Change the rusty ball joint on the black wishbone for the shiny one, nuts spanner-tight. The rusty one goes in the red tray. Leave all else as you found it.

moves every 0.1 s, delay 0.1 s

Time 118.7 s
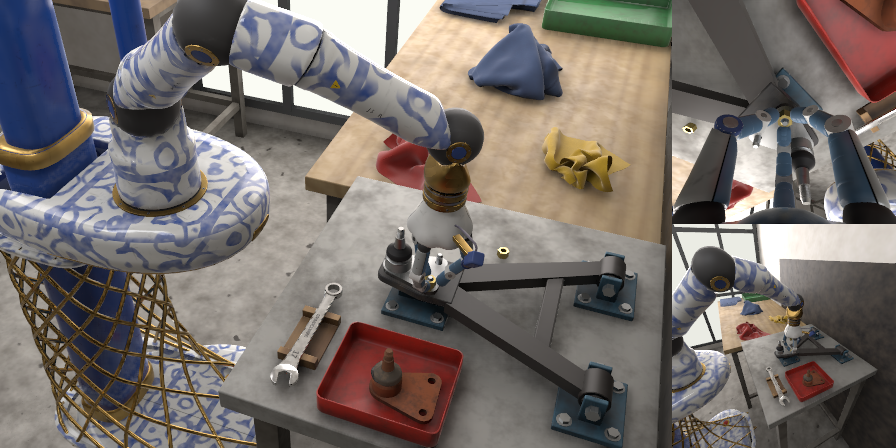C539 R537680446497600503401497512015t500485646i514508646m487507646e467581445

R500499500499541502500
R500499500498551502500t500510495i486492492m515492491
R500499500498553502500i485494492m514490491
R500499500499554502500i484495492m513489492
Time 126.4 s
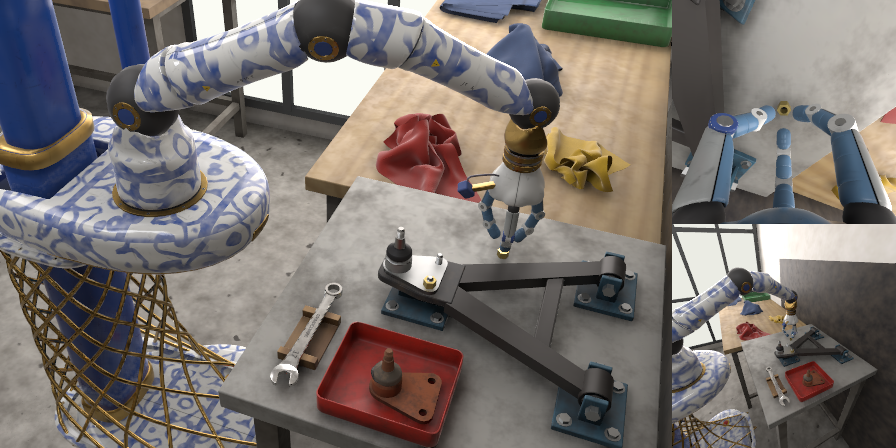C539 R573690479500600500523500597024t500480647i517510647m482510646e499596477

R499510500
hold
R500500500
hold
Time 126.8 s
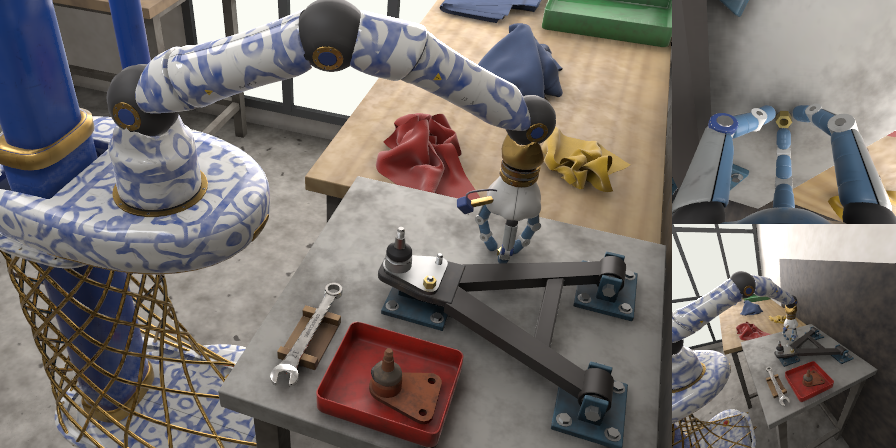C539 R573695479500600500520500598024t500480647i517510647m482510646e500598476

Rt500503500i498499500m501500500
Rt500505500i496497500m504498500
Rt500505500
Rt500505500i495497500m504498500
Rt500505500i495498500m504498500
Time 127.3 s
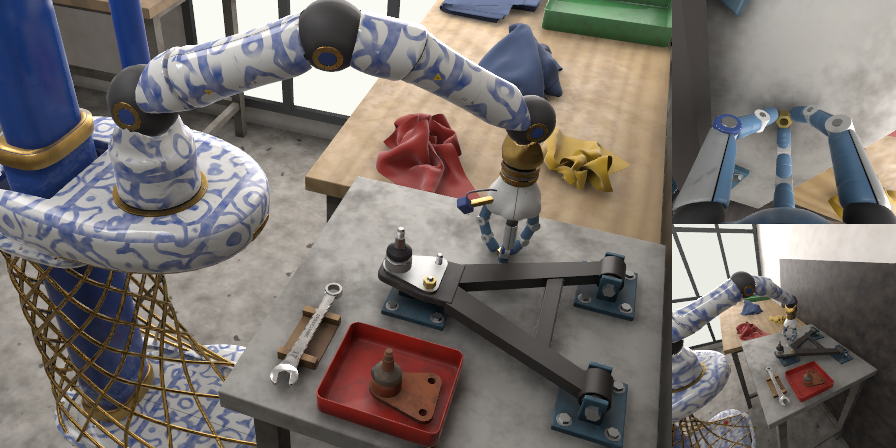C539 R573695479500600500520500598018t500484647i515508647m485509646e500598476

Rt500501500i499500500m504498500
Rt500503498i496498497m503498498
Rt500508495i490494493m509495494
R500498500500499500500t500510494i487492492m511494493
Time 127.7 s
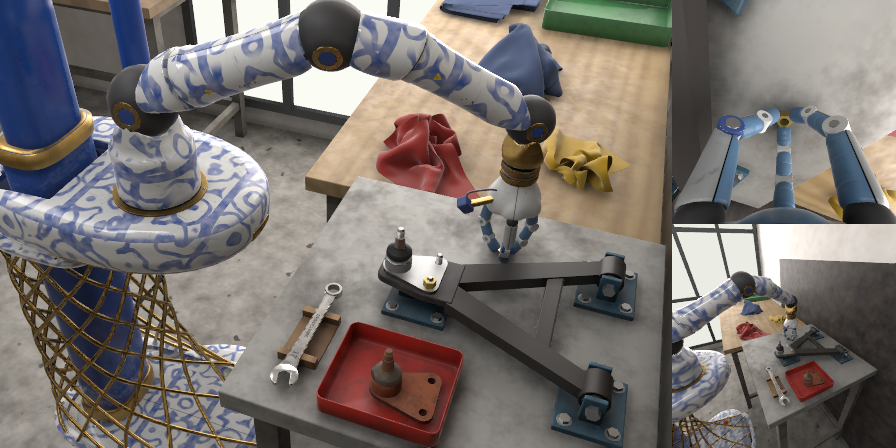C539 R573695479500600500520500598014t500486647i513507647m486508647e500598476

R500485500500488500500t500509496i488493494
R500469500500475500500
R498458498500465499500t500509496i488493494m511493494
R495455495500459500500t500510495i486492492m513493493
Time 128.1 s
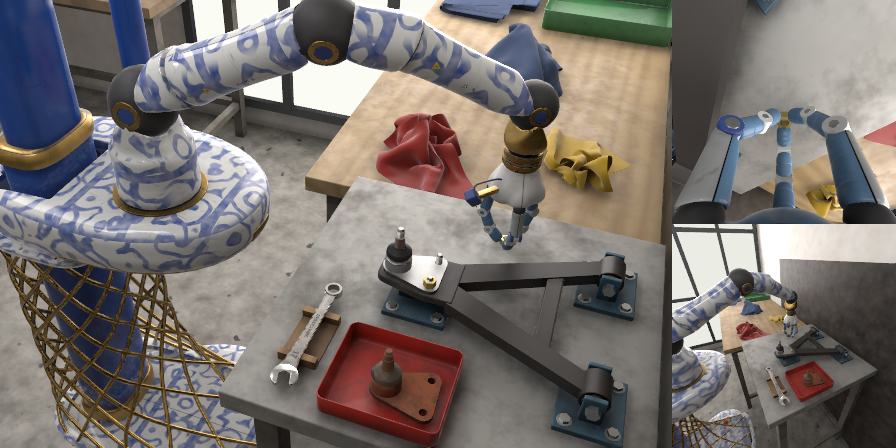C539 R573686479500600500495500600012t500487646i512507646m487507646e498595475

R488461488500457500500t500512494i485491491m514492492
R480471482500456500500i484490491m515491492
R471484474500456500500
R464493468500456500500
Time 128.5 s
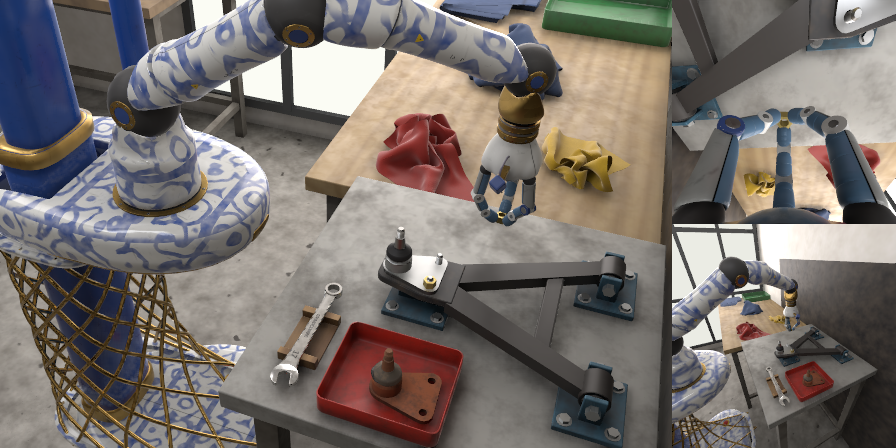C539 R566672474501600499436501577011t500487646i512507646m487507646e490586470

R461498465500457500500
R460498467500457501500
R461499479500460501500e468489475
R464500492501466501500e470493476
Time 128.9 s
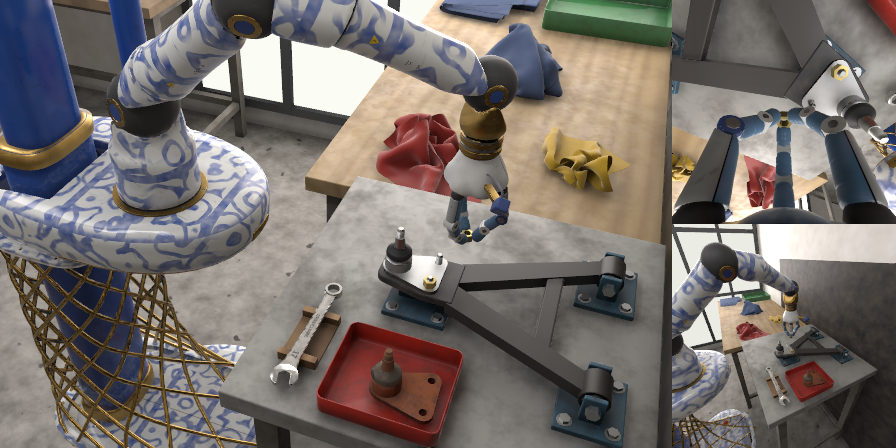C539 R550671460500600499403500524011t500487646i512507646m487507646e476578458

R477499499501479500500e481497484
R492500501500492500500e493500493
Rt500510495i487492492m513493493e500502498
Rt500508496i489494494m510495494
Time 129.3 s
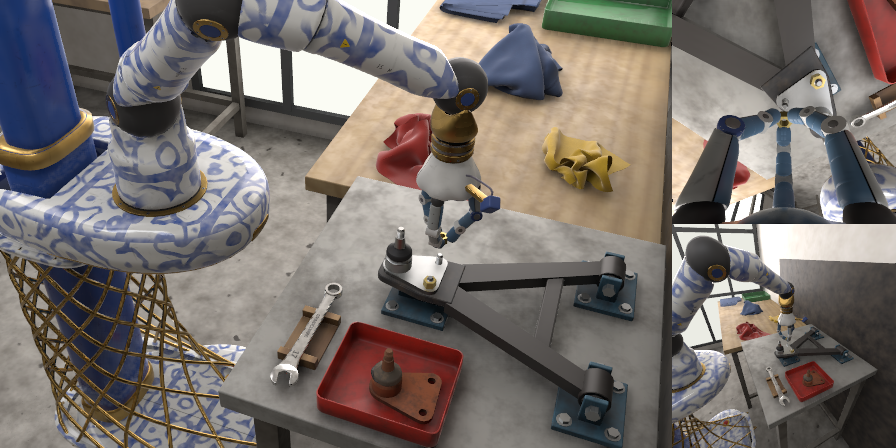C539 R542671459501600500400501498011t500487646i512507646m487507646e467576452

R499500500501500501500
R500506499
R501513498e503510490
R500517499e503512489
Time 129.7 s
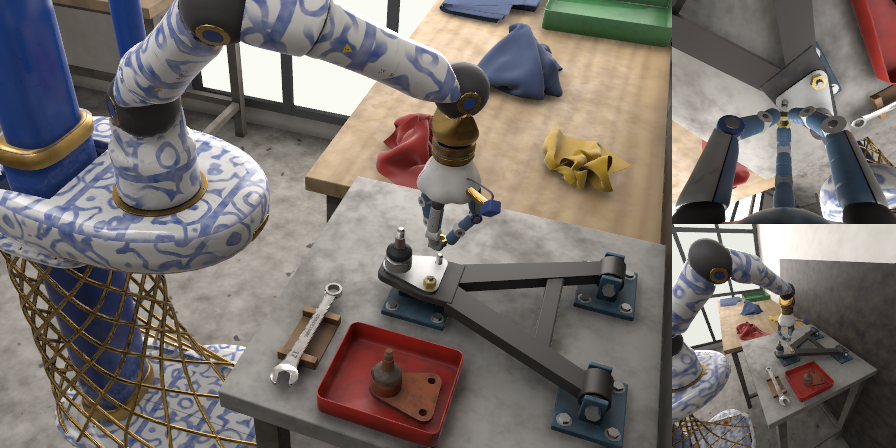C539 R542673459500600500400500498012t500487646i512507647m487507646e468577451

R499516499e504509493
R500510500e503504498
Re501501499
hold
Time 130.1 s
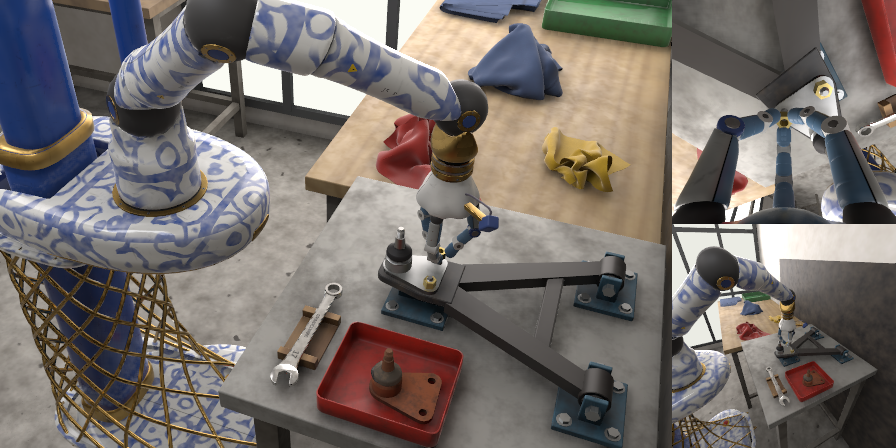C539 R542678459499600500400499498012t500487646i512507647m487507646e469581448

R500500500
hold
R500502501499500501500
R500505501499500502500
R500505501500500503500
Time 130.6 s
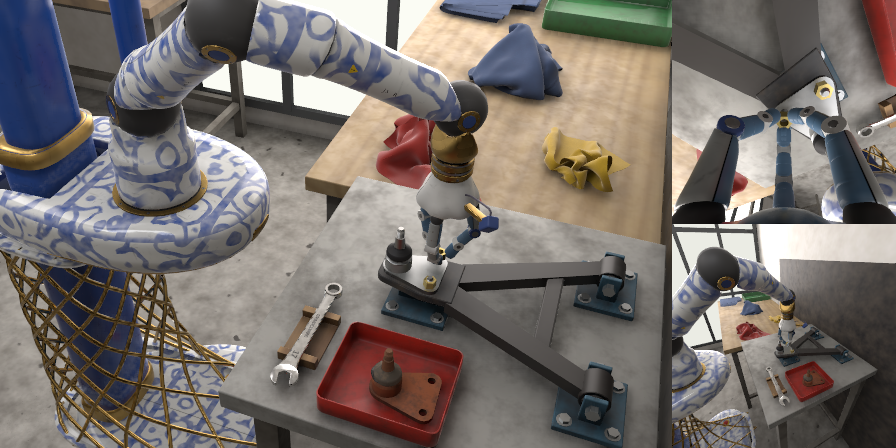C539 R542679459499600500400499498012t500487646i512507647m487507646e470581448

R500503501500503503500
R500501501499521502500t500509496i489493493m510494495
R500501501498541501500t500510495i487492492m511493494
R500501501498553500500t500511495i485492491m512491493
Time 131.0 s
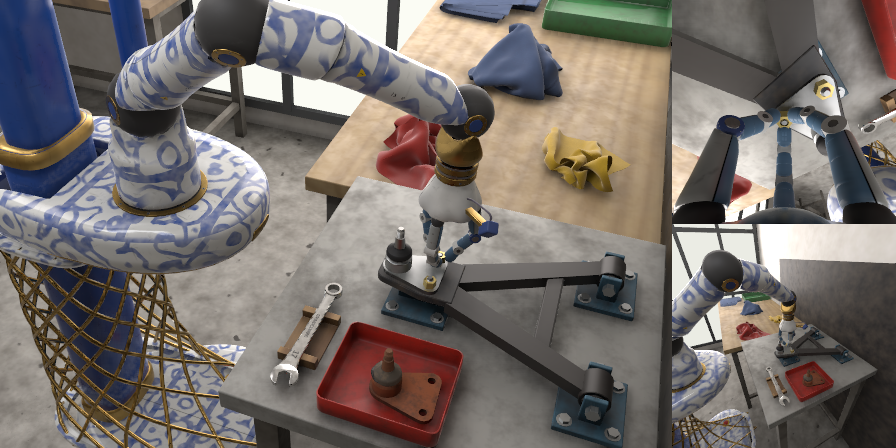C539 R542680459496600499401496511012t500487646i513506647m488508645e472582449

R500500501498556500500t500512494i483491490m513491492
R500501501498556500500
R500501501498555501500i483492490
R500500501498555501500
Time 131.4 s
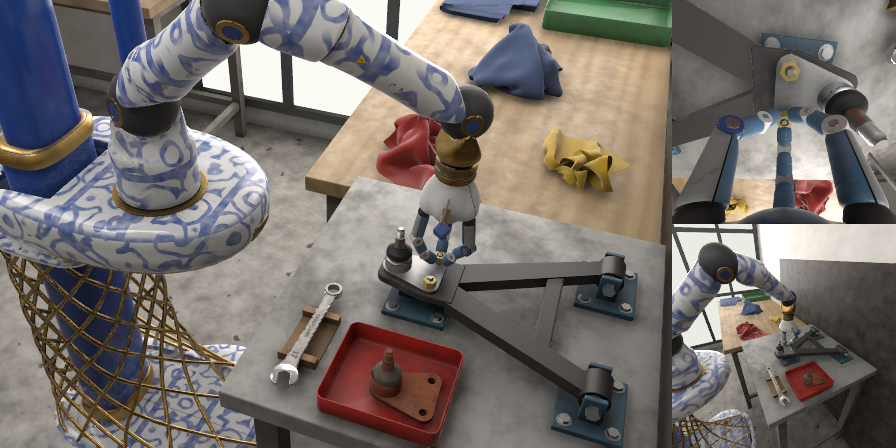C539 R542680459496600500438498578011t500487646i513506646m488507645e474578456

R500501501498556501500
R500501501498556500500
R500501501497555500500
R500501501497555501500
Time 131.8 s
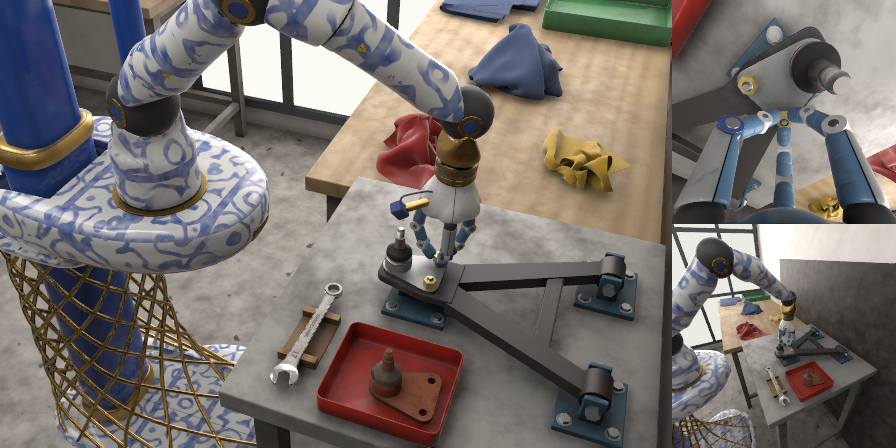C539 R542680459496600500515501599011t500486646i513506646m488507645e476575462

R500501500498556501500
R500501500498556500500
R500501500498555500500t500513494i483493491m512491493
R501501501498555500500e504499511
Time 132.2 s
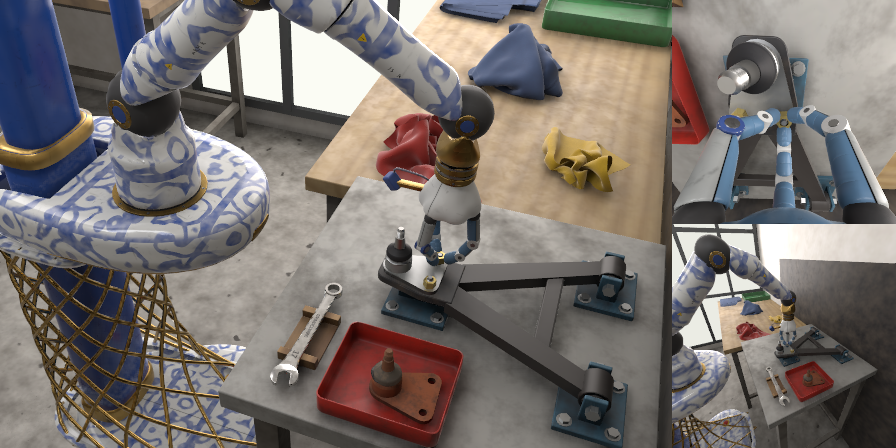C539 R542680459496600500582504556011t500486646i512506646m488507645e478573469

R501501500497555500500
R500501500497556500500
R500501500498556500500
R500501500498556500500
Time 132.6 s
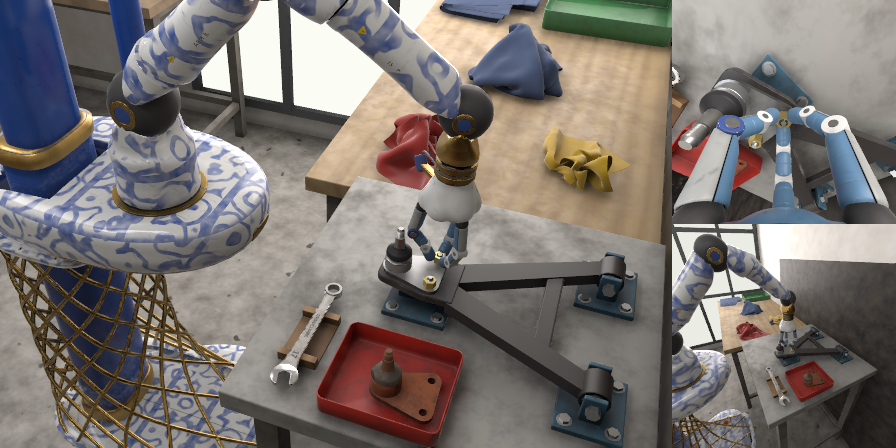C539 R542680459496600499598504479011t500486647i512506646m487506645e479572475

R500501500498555501500
R500501500498555501500
R500501499497555500500
R500501499497555500500
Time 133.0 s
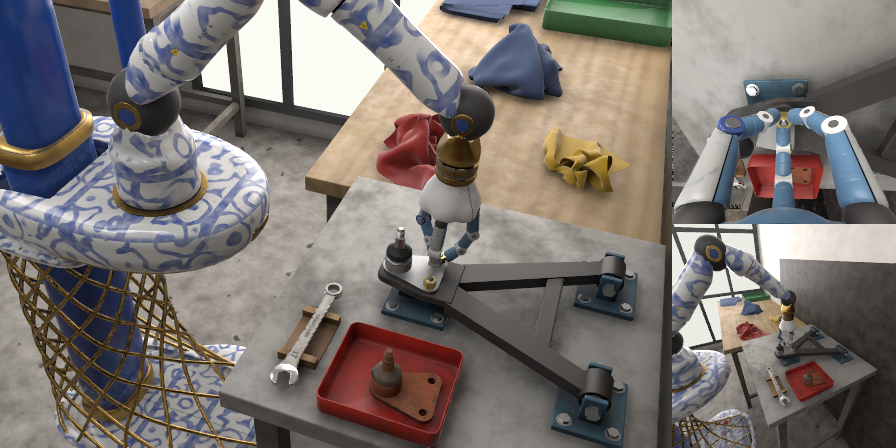C539 R542680459495600500551503414011t500487646i511507646m487507646e481572480

R499502499497556500500
R499502499497556500500t500513493i485491491m514491491
R499501500497555500500
R499501500498555500500
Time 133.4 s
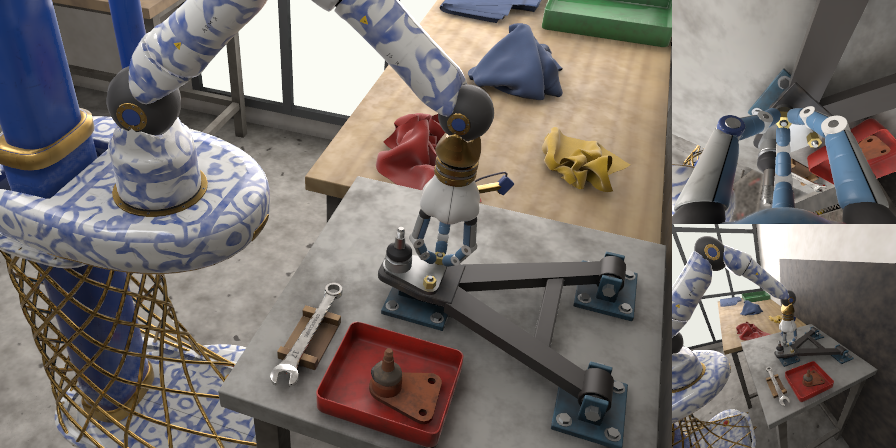C539 R542680459496600500471499404011t500487646i511506646m487506646e483573487

R499502500498555500500
R499502500497555501500
R500501500497555501500
R500501500498556500500
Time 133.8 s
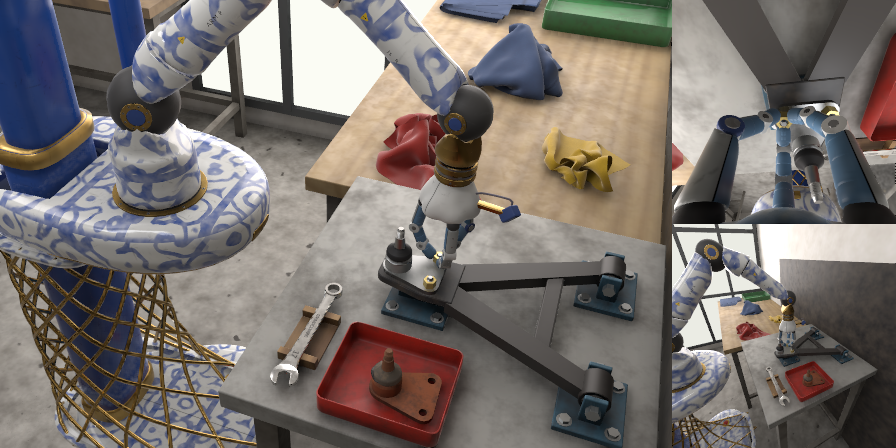C539 R542680459496600500411496455011t500487646i512506646m487507645e485574493

R499501500498555500500
R499502500498548501500
R499502500498541501500e507508516
R499502500498536501500e512516529
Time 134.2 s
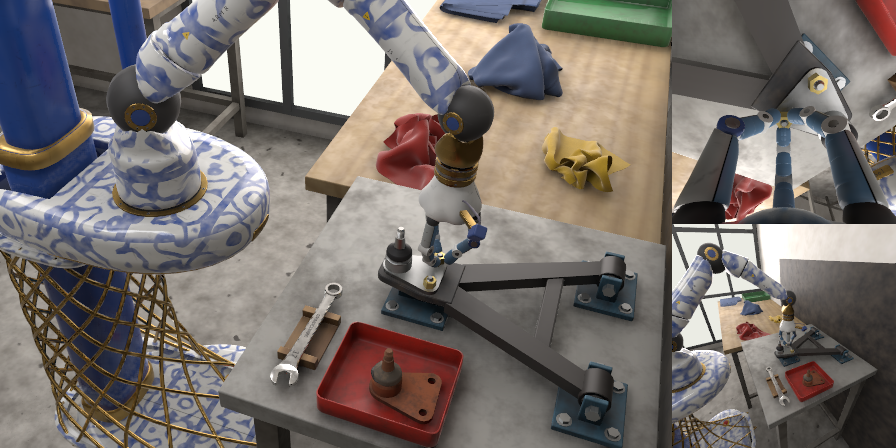C539 R542680459496600500405496531011t500487646i512506646m487507645e488576499

R500502500498523500500e511517528
R500501500499509500500
hold
hold
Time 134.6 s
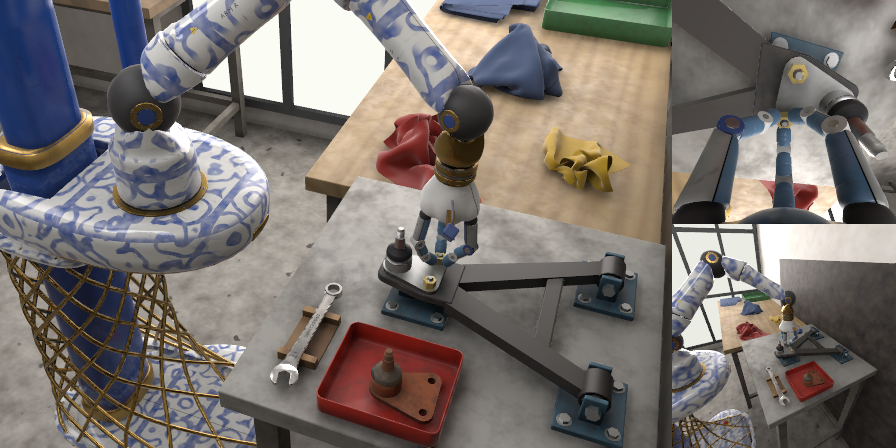C539 R542680459496600500422497562011t500487646i512507646m487507645e491581508

Rt500507497i491495495m508495496
Rt500501500i499499500m501499500
Rt500499500i501500500m499500500
Rt500498500i501501500m499501500
Rt500498499i502501499m498501499
Rt500497500
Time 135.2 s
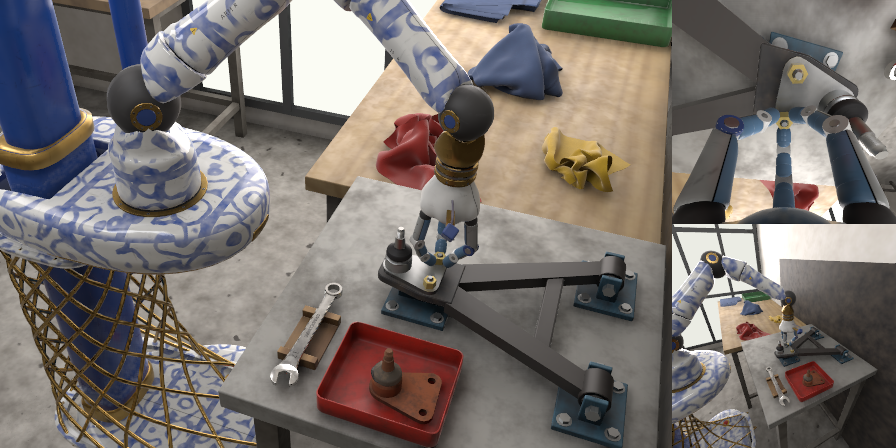C539 R542680459496600500422497562015t500485646i514508647m486508646e491581508

Rt500497500i503501500m497502500
Rt500497500i503501500m498501500
R500500500500489500500i503502501m499501501e502502504
R500500500501468500500t500498500e501500501
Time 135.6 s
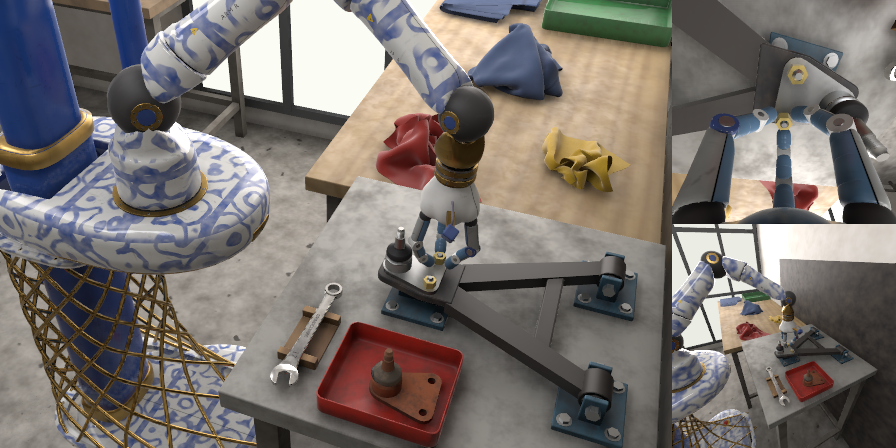C539 R542681459496600500421497561022t500482646i516509646m483509645e491581508

R500500500502452500500
R499500500503446500500m500500501
R500499500503445500500
R500499500502444500500
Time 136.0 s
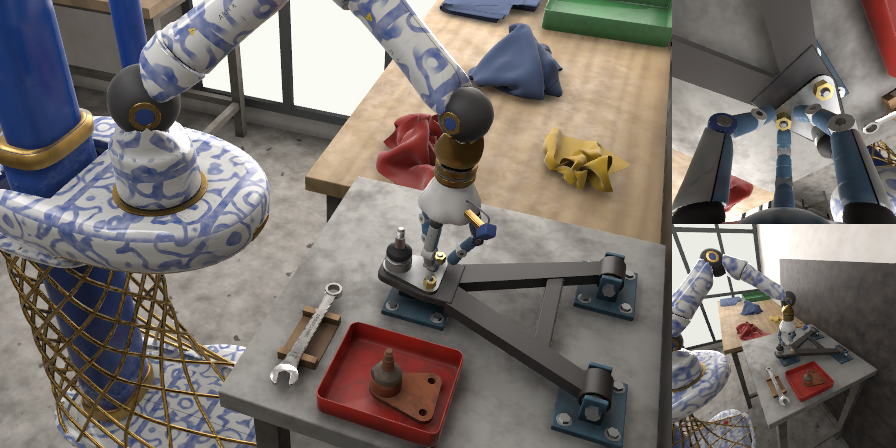C539 R542681459496600500400496496024t500480646i518510647m483510647e490579505

R500499500502445500500
R500499500503445500500
R500499500503445500500
R500499500502445500500
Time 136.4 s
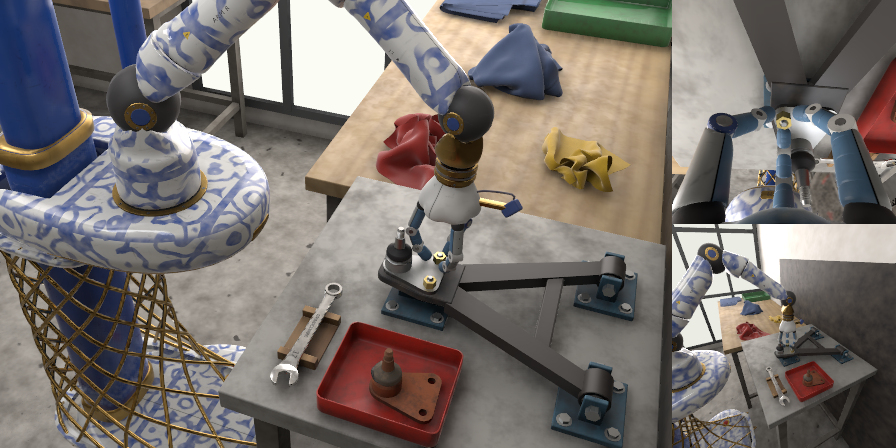C539 R542681459496600500435497424024t500480646i518510647m483510647e488576499

R500500500502445500500
R500500500503445500500
R500499499503445500500m499501500
R500499500503445500500
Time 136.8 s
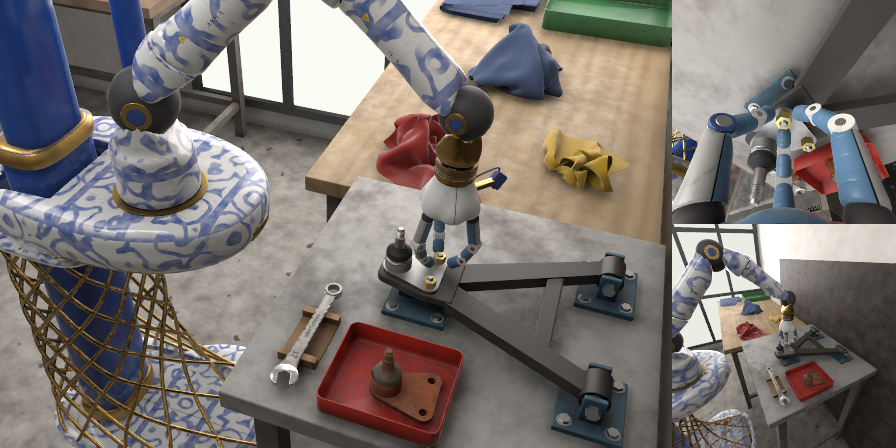C539 R542680459496600500511500401024t500480646i518510647m483510647e485574492

R500500500503445500500
R500500500502445500500
R500499500502445500500
R500499500503445500500
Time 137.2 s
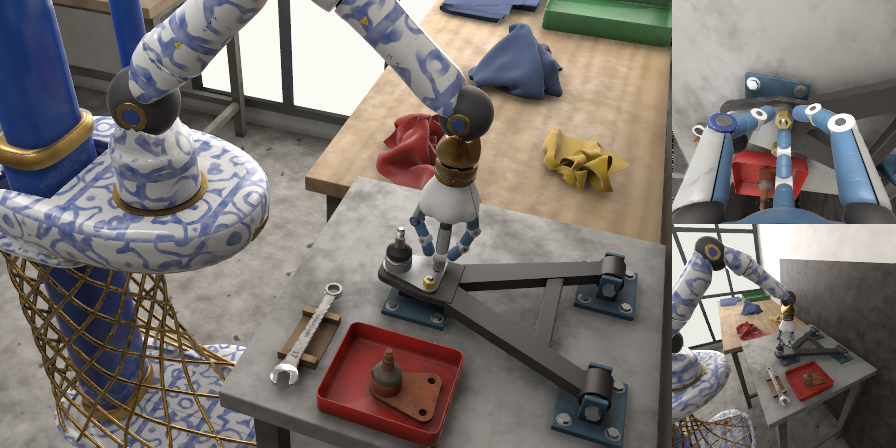C539 R542680459496600499580503440025t500480646i518510647m482511647e483572486

R500500500503446500500
R500500500502445500500
R500499501502445500500
R499499500502445500500
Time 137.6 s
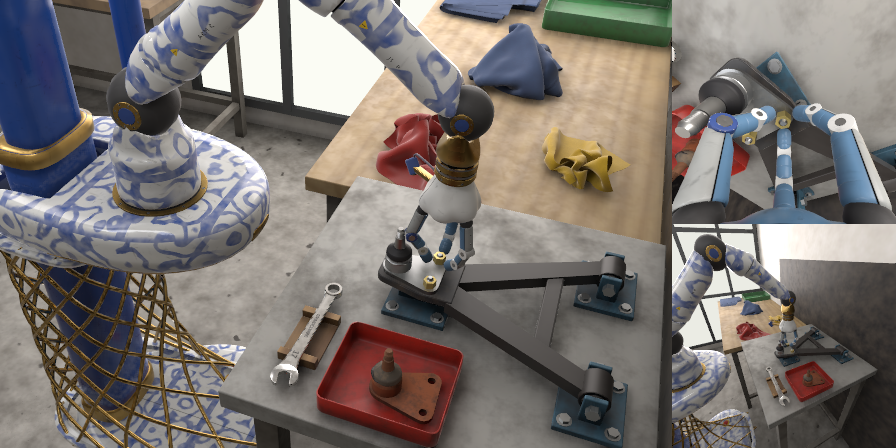C539 R542680459496600499598504517025t500480646i518510647m482511647e481572480

R499500500503445500500
R500500500503445500500
R500500500502445500500
R500500500502445500500
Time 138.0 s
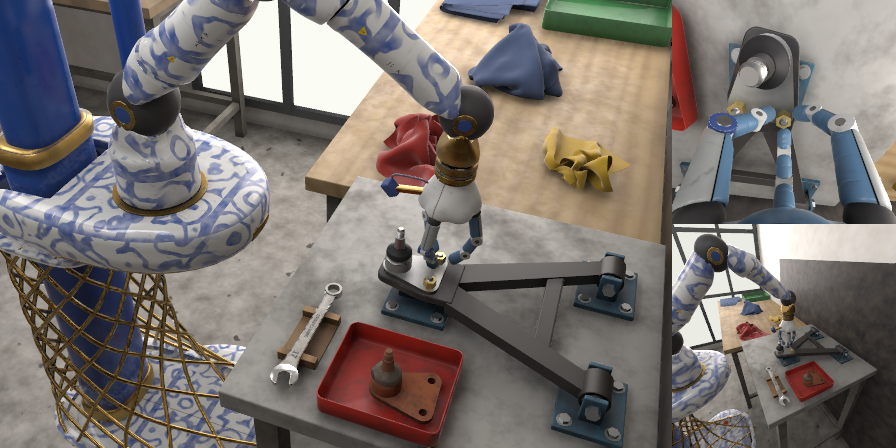C539 R542680459496600500555502584025t500480646i518510647m482511647e479572473

R500499500503445500500
R500499500503445500500
R500500500502445500500
R500500500502445499500
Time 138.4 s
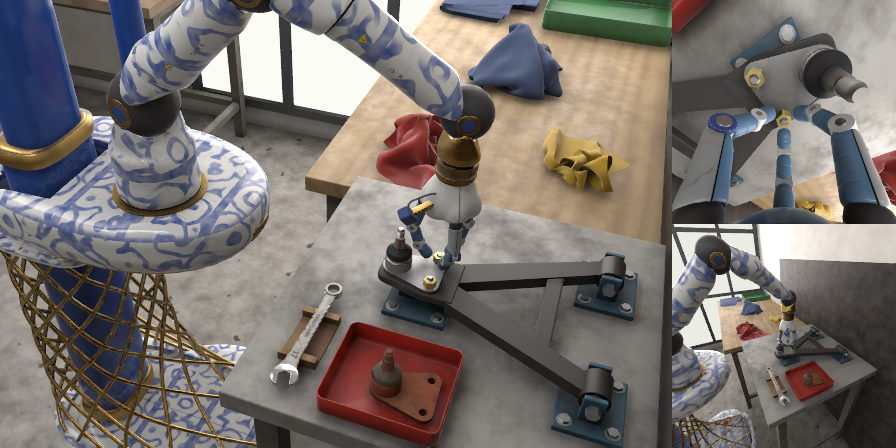C539 R542680459495600500476499597025t500480646i518510647m482511647e477574467

R500500500503445499500
R499499500503445500500
R500499500502446500500
R500500500502445499500
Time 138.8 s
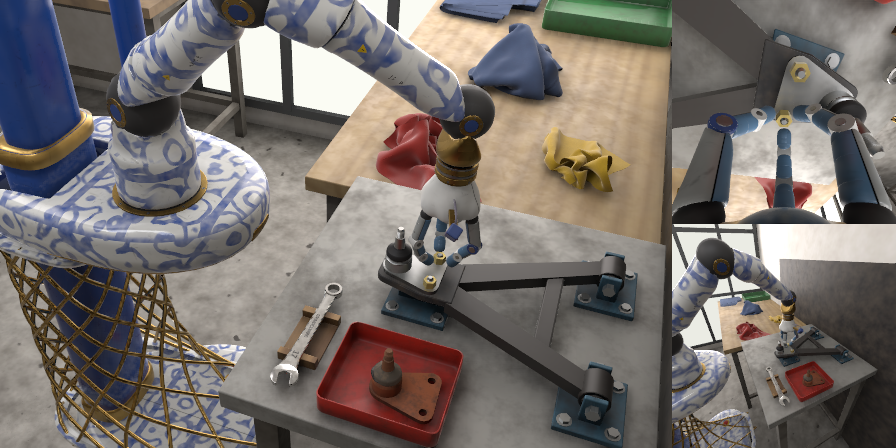C539 R542680459495600500413496549025t500480646i518510647m482511647e475576461

R500500500502455499500
R499500500501477500500e497506490
R500499500
hold
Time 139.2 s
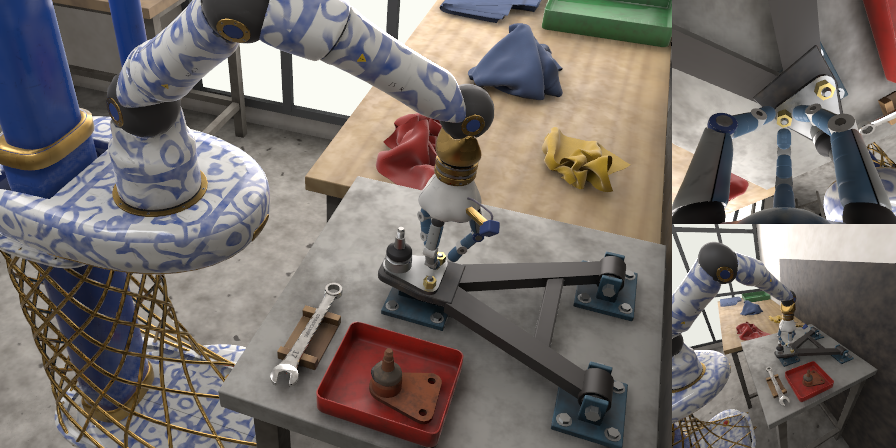C539 R542680459495600499400495500025t500480646i518510647m482511647e474578455

hold
Rt500504501i495497500m505497500
hold
Rt500505500i495497500m505497500
Rt500506500i499500500m505497500
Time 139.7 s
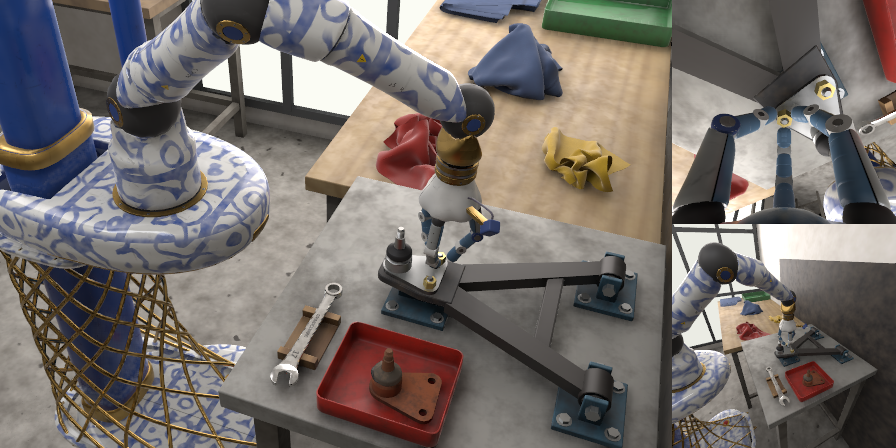C539 R542680459495600499400495501019t500483647i515509647m485509647e474579455

Rt500502499i498499499m502499499
Rt500505497i492495496m507496496
Rt500509495i486492493m512493493
Ri486492492
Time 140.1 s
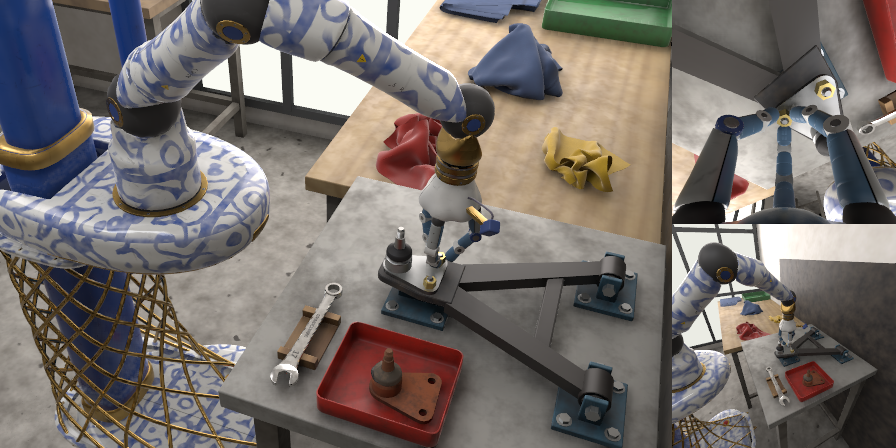C539 R542680459495600499400495501015t500485647i514508647m487508647e474579455

R500500500500510500500i487493493m512493493e499501497
R500500500499531500500e500499500
R500500500498548500500
R500500501498554500500t500510495i487492492m513493492
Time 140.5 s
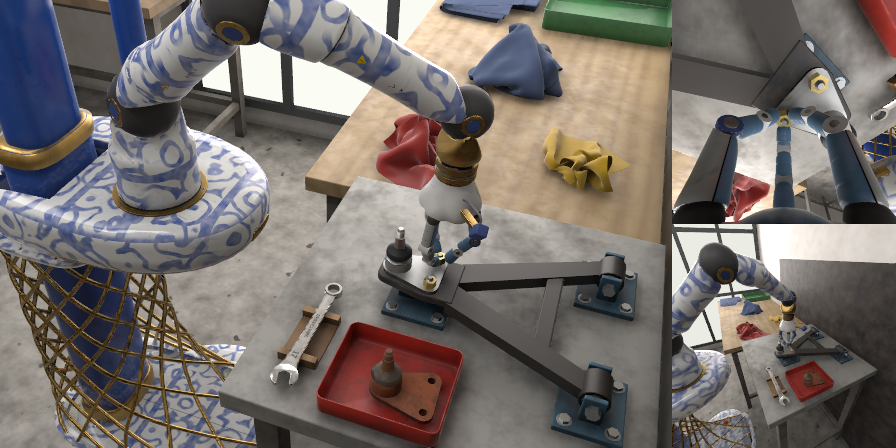C539 R542680459496600500405496530013t500486646i513507647m487507646e474579455

R500500500498555501500t500511494i485491491m515492491
R500500500498555501500t500513494i483491490m516492491
R500500500497555500500
R500500500497555500500t500512494i484490490
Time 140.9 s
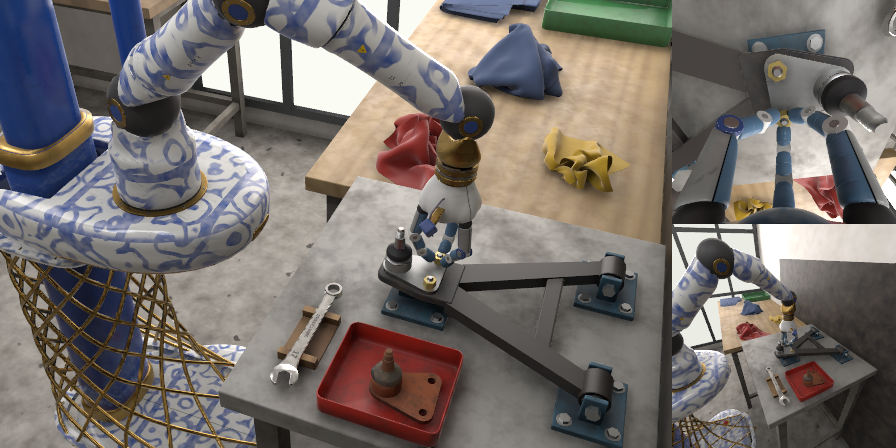C539 R542680459496600500457498590012t500486646i512507646m488507646e475576461

R500500500498555501500
R500500500498555501500
R500500500497555501500
R500500500497555500500
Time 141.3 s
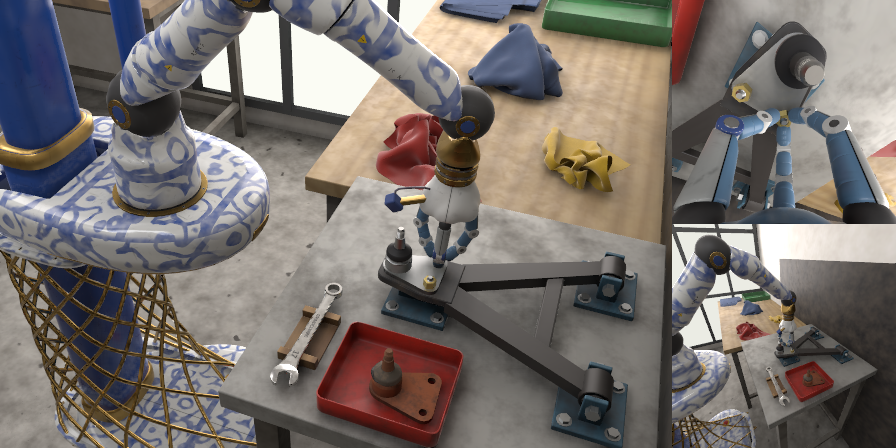C539 R542680459496600500536502593012t500486646i513507646m488507646e477574467

R500500500497555500500
R500500500498555500500
R500500500498555500500
R500500500498555500500
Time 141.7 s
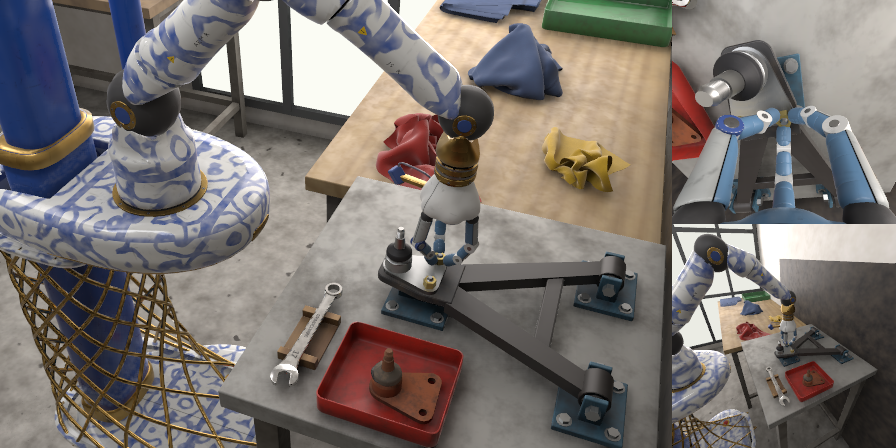C539 R542680459496600500593504538012t500486646i512507646m488507646e479572474

R500500500498556501500
R500500500498555501500
R500500500497555500500
R500500500497555500500
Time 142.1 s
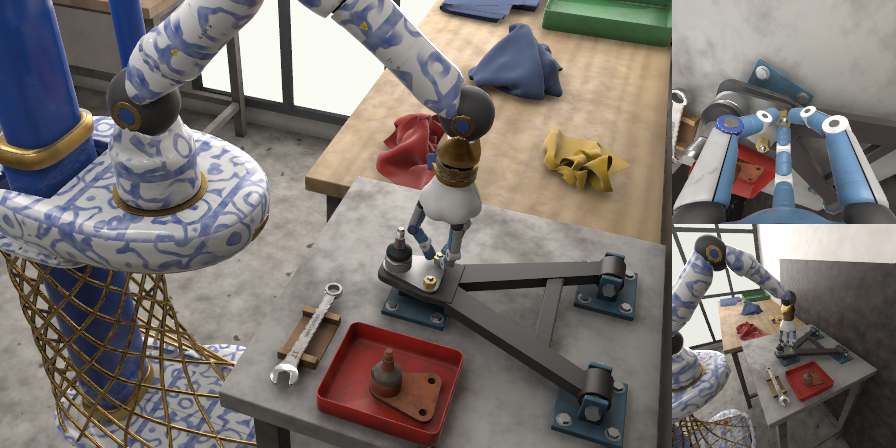C539 R542680459495600500591504458012t500486646i512507646m488506646e481572480

R500500500497555500500
R500500500497555500500
R500500500498555500500
R500500500498555500500i486490491m517494491
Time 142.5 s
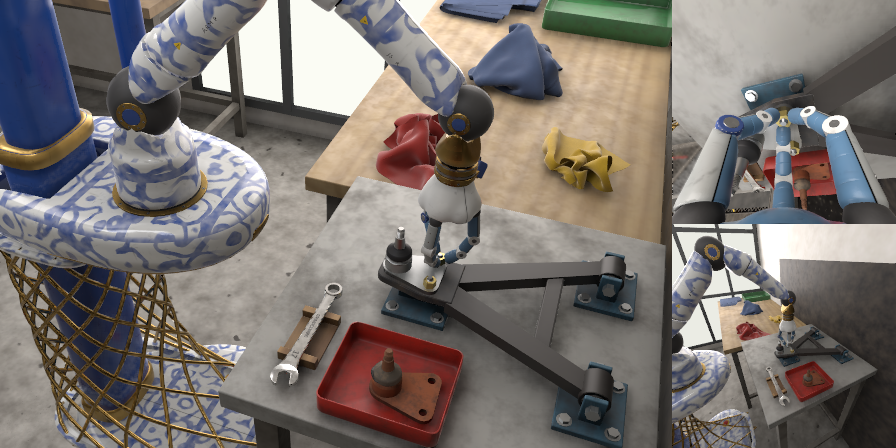C539 R542680459496600500531501405012t500486646i512507646m487506646e483572486

R500500500497555500500
R500500500497555500500
R500500500497555500500
R500500499498555500500
